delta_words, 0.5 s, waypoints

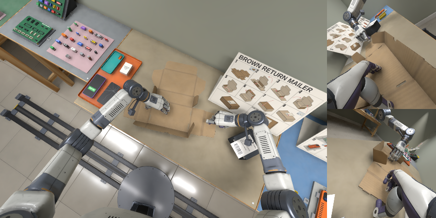R 293 826 175, -13 99 3, -96 -14 23, 30, tips 16 16 107, 16 78 108, 6 44 74, -10 40 66, -22 39 59. L -20 830 261, 2 100 0, -97 2 23, 96, tips 16 8 122, 21 -104 125, 4 -107 125, -13 -106 122, -28 -104 102. Base. Camera 1645, 2 95 31, 100 -2 0

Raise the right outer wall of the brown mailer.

R left 4 down 22 away 4 tipaway 0 close 1t500500500i500499500m500499500r500500500l500500500 L left 1 down 12 tipleft 2 close 1t499498501i500498500m499502502r500500500l500500500 B500500500
